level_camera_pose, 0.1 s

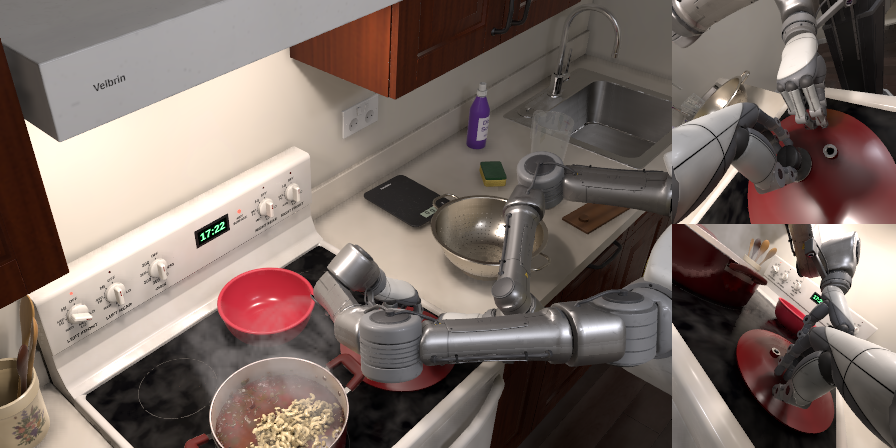R 207 1214 1135, -32 94 10, -89 -34 30, 13, tips 16 36 134, 26 66 135, 7 66 135, -11 43 71. L 130 1184 1194, 0 100 1, -93 0 -37, 30, tips 14 -26 134, 27 -71 135, 5 -72 135, -11 -47 60. Base. Camera 1248, -1 60 80, 100 1 0
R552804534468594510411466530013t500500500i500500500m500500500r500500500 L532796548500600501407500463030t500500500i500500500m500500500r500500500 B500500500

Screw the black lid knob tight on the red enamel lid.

R551806534467594511411466530020t499493501 L532796549500600501407500463015t502456482i496522492m500522490
